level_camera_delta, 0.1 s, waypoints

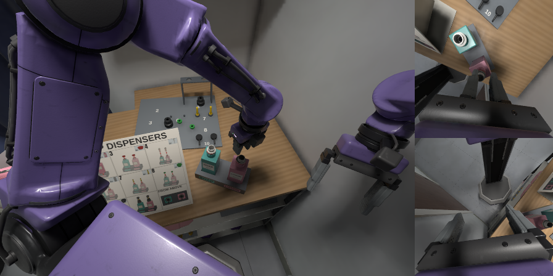R 274 389 135, -22 88 -42, -89 0 46, 94. L 107 489 322, -4 100 8, 85 -1 53, 27. Base. Head 28 54. Camera 700, 0 81 59, 100 0 0

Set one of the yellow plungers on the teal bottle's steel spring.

R500500500500500500500 L486494549499498500502 B500500500
